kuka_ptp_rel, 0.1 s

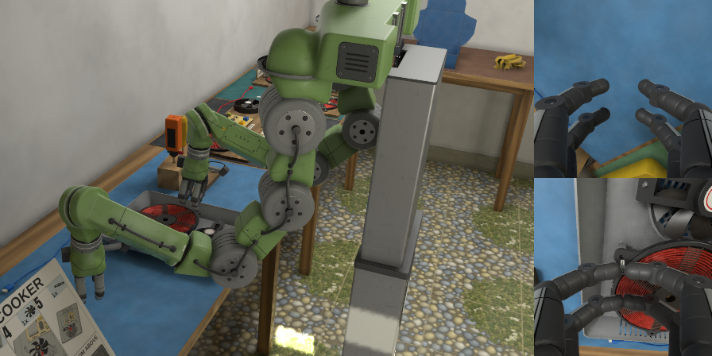R joints -7 -27 58 80 132 132 40, 448 -150 74, 12 2 -99, -16 99 0, 3, tips 19 -9 131, 18 10 131, -18 6 130, -18 -6 130. L joints 25 0 24 97 136 150 51, 476 308 94, 20 -21 -96, -61 74 -29, 30, tips 19 23 147, 18 -23 147, -18 -23 146, -18 23 147. Torso joints 737. Base. Camera -193 1188 925, 27 -85 -46, -94 -33 6

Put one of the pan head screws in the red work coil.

R: PTP_REL {A1 0.06, A2 0.20, A3 -0.36, A4 -0.06, A5 0.26, A6 -0.37, A7 0.19}
R: GRIP(0.0)
L: GRIP(29.6)
